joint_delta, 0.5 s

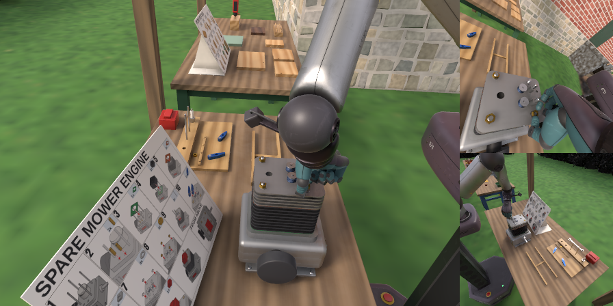R joints 28 56 55 114 121 -85 7, 375 3 219, 0 0 -100, -56 -83 0, 5, tips 17 33 106, 18 61 108, 7 43 73, -10 40 64, -22 40 57. Torso joints 785. Base. Camera 512 459 628, 3 -81 -59, -100 -6 3

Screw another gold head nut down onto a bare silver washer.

R508505494474546497542495t500505500i501493500m500500500r500500502l501499502 B500500500
